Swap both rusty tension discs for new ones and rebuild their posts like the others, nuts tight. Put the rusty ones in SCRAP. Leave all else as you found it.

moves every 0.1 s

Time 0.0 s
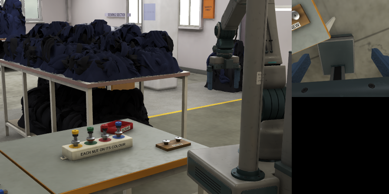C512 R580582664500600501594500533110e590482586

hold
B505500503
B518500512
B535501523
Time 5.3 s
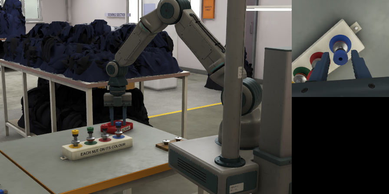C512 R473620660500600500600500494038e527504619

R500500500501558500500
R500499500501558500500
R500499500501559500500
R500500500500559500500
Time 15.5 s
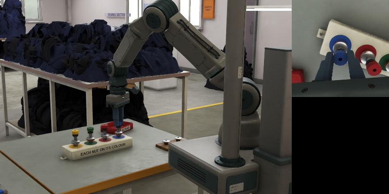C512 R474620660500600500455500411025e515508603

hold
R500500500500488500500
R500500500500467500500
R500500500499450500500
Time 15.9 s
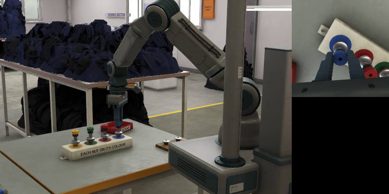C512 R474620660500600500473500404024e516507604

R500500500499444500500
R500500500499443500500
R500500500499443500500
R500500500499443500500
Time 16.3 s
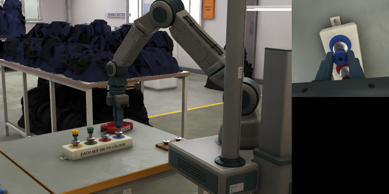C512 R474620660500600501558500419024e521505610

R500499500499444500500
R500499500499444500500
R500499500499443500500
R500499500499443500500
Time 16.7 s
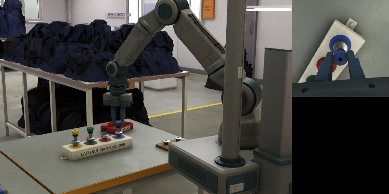C512 R473620660500600501597500474024e525504617

R500499500499443500500
R500499500499444500500
R500499500499444499500
R500499500500443499500
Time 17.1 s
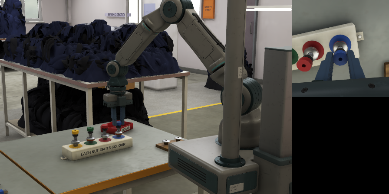C512 R473620660500600500586500551024e530503623

R500499500500443500500
R500499500500443500500
R500499500500443500500
R500499500499443500500
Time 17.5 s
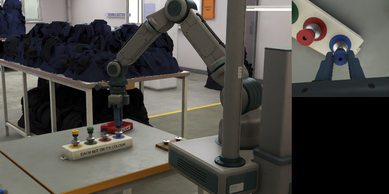C512 R473620659500600500524500597024e534504629

R500499500499444500500
R500499500500444500500
R500499500500443500500e513506519
R500499500500443500500
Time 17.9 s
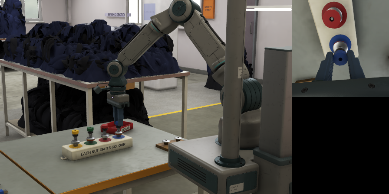C512 R473620659500600500439500579024e538505636

R500500500499443500500
R500500500499444500500
R500500500499444499500
R500500500500443499500
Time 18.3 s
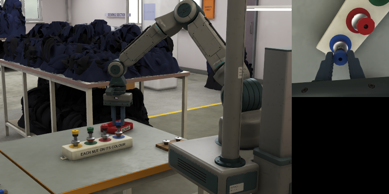C512 R473620659500600500403500522024e543508643

R500500500500443499500
R500500500499443500500
R500500500499443499500
R500500500499443499500
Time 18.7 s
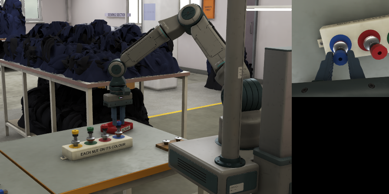C512 R474619659500600500416500446024e547513650

R500500500500444500500
R500500500500456500500
R500500500500476500500
hold
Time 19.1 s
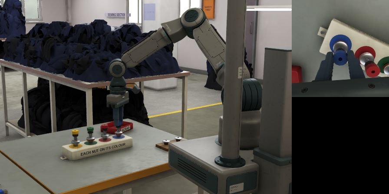C512 R474619659500600500461500408024e550516655

hold
hold
R500500500500500500512
hold
hold
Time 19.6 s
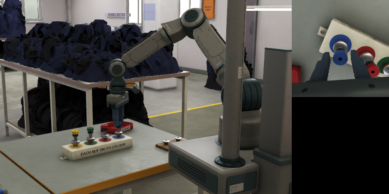C512 R474619659500600500462500407036e550516655

hold
R500500500500512500500
R500500500500533500500
R500500500500550500500
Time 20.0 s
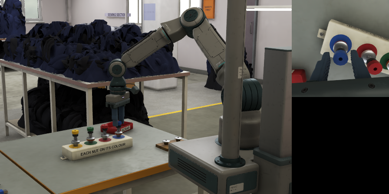C512 R474620659500600500445500416036e549515653

R500499500500556500500
R500499500500557500500
R500499500501557500500
R500500500501557500500
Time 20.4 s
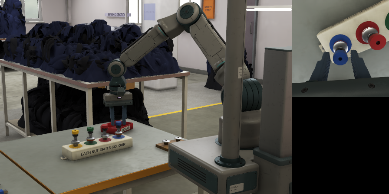C512 R473619659500600500402500480036e545510646

R500500500501557500500
R501500500500557500500
R500500500500556500500
R500499500500556500500
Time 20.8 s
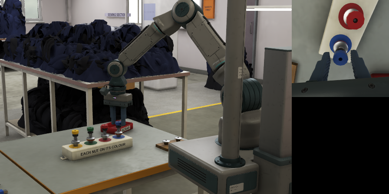C512 R474620659500600500417500556036e541507640

R500499500501557500500
R501500500501557500500
R501500500500557500500
R500500500500556500500
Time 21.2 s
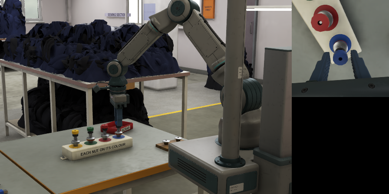C512 R474619659500600500482500598036e536505633

R500500500500556500500
R500499500501557500500
R500499500501557500500
R500500500500557500500
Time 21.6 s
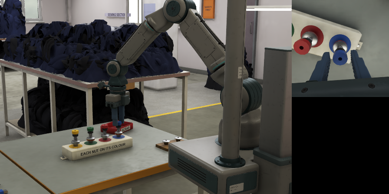C512 R473619660500600500558500581036e532503626

R500501500500556500500
R500500501500556500500
R500500500501556500500
R500500500501557500500
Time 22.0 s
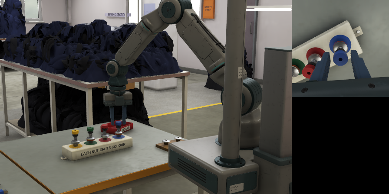C512 R473619660500600500597500526036e528503620

R501500499500557500500
R500500500500557500500
R500500500500557500500
R500500500501556500500
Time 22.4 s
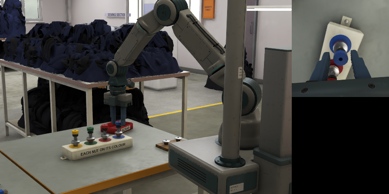C512 R473619660500600500580500440036e524504614

R501500499501556500500
R501500499500557500500
R500500500500557500500
R499500501500557500500
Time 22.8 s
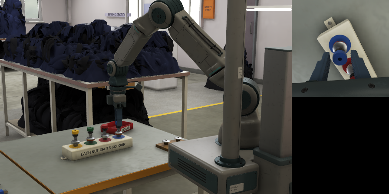C512 R474619660500600500514500401036e519506608

R500500500500556500500
R500500500500544500500
R500500500500524499500
R500500500
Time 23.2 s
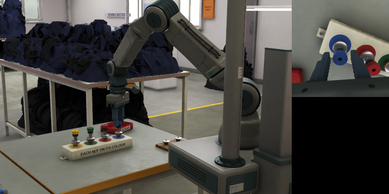C512 R473619660500600500455500410036e516508603

hold
R501500500500499500464
hold
hold
